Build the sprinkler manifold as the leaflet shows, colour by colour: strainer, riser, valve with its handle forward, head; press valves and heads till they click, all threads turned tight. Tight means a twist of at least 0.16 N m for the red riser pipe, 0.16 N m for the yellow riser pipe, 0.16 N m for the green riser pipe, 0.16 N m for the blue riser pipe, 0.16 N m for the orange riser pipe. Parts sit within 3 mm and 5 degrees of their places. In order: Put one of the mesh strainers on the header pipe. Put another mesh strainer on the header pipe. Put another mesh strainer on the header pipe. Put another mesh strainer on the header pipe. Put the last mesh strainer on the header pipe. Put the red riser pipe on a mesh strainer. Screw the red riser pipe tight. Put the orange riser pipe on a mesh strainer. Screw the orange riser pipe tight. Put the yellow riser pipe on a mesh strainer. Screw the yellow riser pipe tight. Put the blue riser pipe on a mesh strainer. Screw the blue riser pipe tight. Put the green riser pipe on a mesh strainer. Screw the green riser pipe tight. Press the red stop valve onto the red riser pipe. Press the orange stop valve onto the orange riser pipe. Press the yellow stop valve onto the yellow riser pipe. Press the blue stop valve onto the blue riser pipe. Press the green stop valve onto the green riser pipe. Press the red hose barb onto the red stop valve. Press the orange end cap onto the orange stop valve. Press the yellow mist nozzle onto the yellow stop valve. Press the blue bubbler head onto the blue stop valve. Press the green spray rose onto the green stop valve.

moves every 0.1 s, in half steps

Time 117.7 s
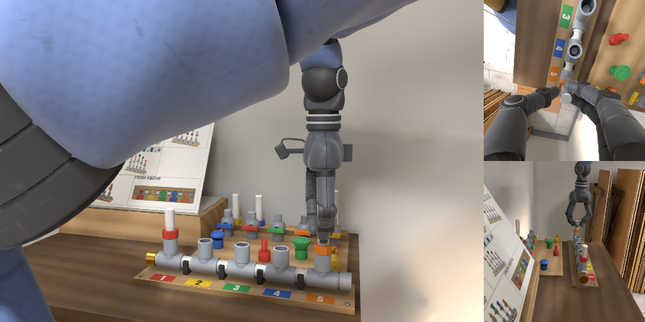C508 R539549416501600500511500599020t500476676i515514675m485524678e590432326

Rt500488501i500533503m500510500
Rt500496500i500515501m500504500
R497496500i500501501
R497480500t500501500i500494501
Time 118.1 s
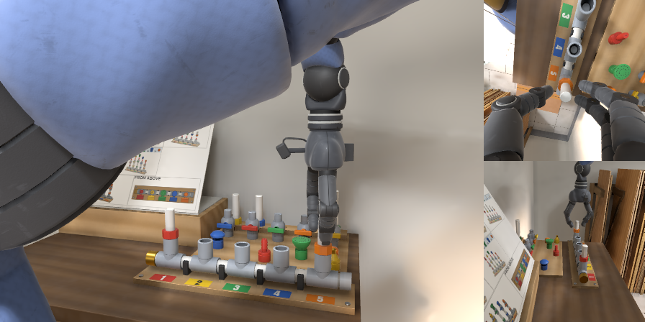C508 R540549416501600500511500599041t500468676i515534678m485531678e590432326

R496462501500498500500
R488446514500488500500e486474498
R481436535500476500500e477462515
R469448561500462500500e470464546
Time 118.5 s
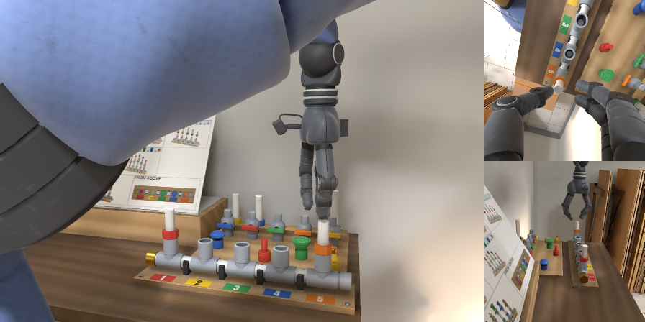C508 R537537421501600500497500600039t500469676i515530678m485530678e586426326

R459472581500448500500e466472574
R456490591500438500500e464480588
R455496592502432499500e463484586
R453498591503428500500e460488583
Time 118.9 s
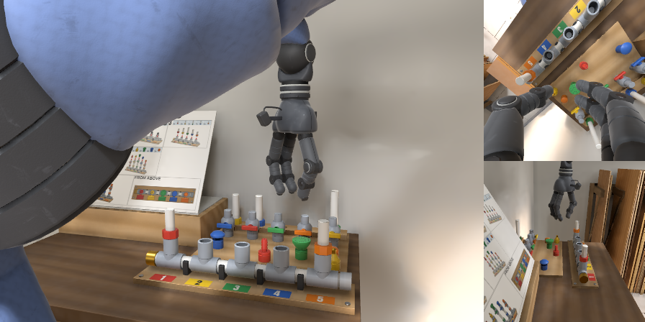C508 R528535442500600500451500587039t500469676i515530678m485530678e577420346

R455496590503426500500e455490580
R456496591503422500500e452490579
R456498591501420502500e448490580
R455498592501420502500e442490579
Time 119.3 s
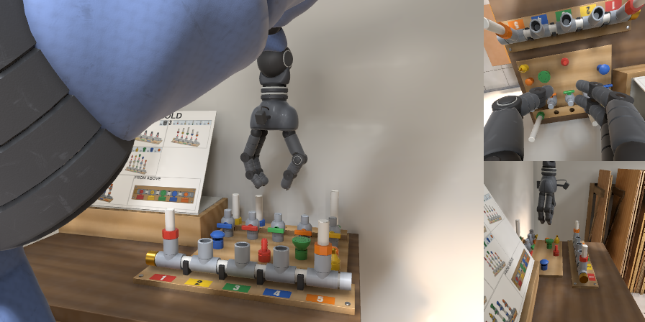C508 R519535462499600500410499543039t500469676i515530678m485530678e565416365

R455500592503420500500e438492577
R455498592503420500500e434492575
R455496590501422502500e429492575
R455498590501426502500e424496575
